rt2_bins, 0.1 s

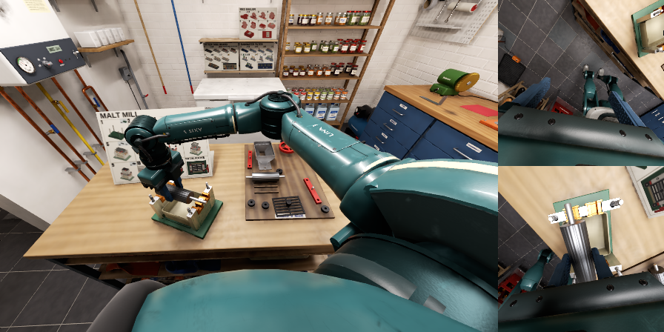R 495 -17 149, 0 -1 -100, 63 -77 0, 40. L 299 272 368, 0 0 -100, 0 -100 0, 110. Base. Head -32 43. Camera 101 -44 554, 62 -39 -68, -53 -85 0

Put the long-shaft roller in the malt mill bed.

0 128 128 127 129 128 129 255 128 128 128 128 128 128 0 128 128 128 128 128
